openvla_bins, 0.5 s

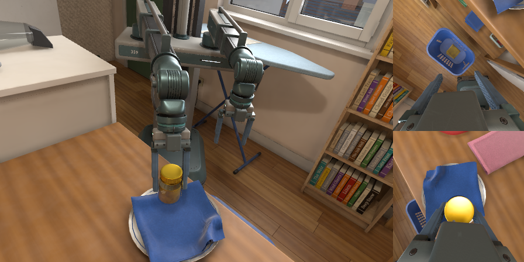R -64 130 600, -4 97 24, -97 2 -26, 58. L 110 30 815, -13 82 56, -99 -7 -13, 80. Camera 545, 13 -82 -56

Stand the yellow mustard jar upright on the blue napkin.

144 144 110 129 125 124 154 128 128 128 128 128 128 255
